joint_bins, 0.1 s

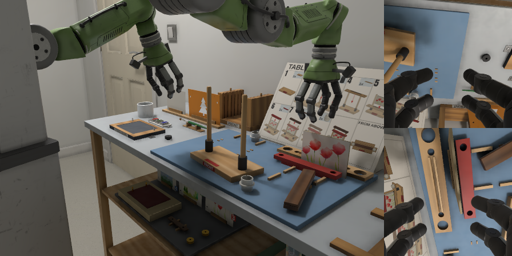R joints 12 20 41 37 42 -121 -127, 599 -308 160, -1 1 -100, -92 40 1, 57, tips 18 -36 146, 18 36 147, -18 36 146, -18 -36 146. L joints -13 -38 68 84 39 -115 -52, 466 107 211, 33 -8 -94, 23 97 0, 36, tips 19 26 147, 18 -26 147, -18 -26 146, -18 26 147. Torso joints 792. Base. Camera -285 -523 381, 78 56 -29, 58 -81 -2

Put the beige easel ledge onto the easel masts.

128 127 129 129 128 128 128 115 128 128 128 128 128 128 128 128 128 128 128 128 128 127 128 129 128 128 128 74 128 128 128 128 128 128 128 128 128 128 128 128 128 133 127 135
